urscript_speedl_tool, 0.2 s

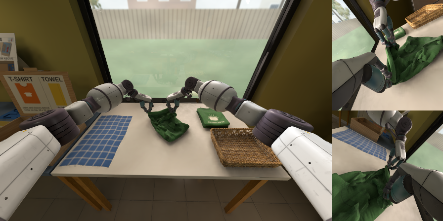R 43 477 684, -5 100 2, -94 -6 33, 0, tips 21 47 154, 30 61 154, 5 61 155. L -142 512 728, 9 100 2, -94 9 -32, 0, tips 23 -49 153, 39 -61 155, 6 -61 154. Base. Head 0 35. Camera 581, 0 57 82, 100 0 0

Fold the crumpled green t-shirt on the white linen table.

speedl(in_tool([-0.031, -0.067, -0.073, -0.13, -0.02, -0.04]), a=5) # right
rq_move(255) # right
set_thumb([0.000, 0.000, 0.000]) # right
set_index([0.000, 0.000, 0.000]) # right
set_middle([0.000, 0.000, 0.000]) # right
speedl(in_tool([0.017, 0.000, -0.075, 0.03, 0.01, 0.02]), a=5) # left
rq_move(255) # left
set_thumb([0.000, 0.000, 0.000]) # left
set_index([0.000, 0.000, 0.000]) # left
set_middle([0.000, 0.000, 0.000]) # left
set_base([0.000, 0.000, 0.00])
set_head([0.00, 0.00])
